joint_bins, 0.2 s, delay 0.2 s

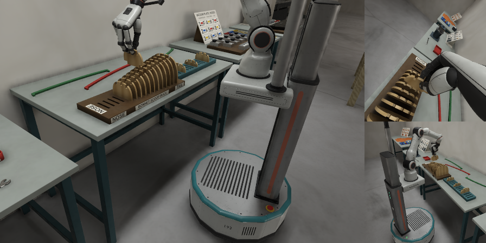R joints -12 23 91 -126 -66 115, 621 231 1052, -1 -8 -100, 23 97 -8, 2, tips 22 54 176, 34 78 179, 9 78 178, -15 61 79, -31 59 72. Torso joints 553. Base. Camera -13 1271 1381, 28 -81 -51, -93 -36 6

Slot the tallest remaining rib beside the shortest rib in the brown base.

115 143 112 121 136 139 0 128 128 128 128 128 128 128 128 128 128 128 128 128 128 128 128 128 128 128
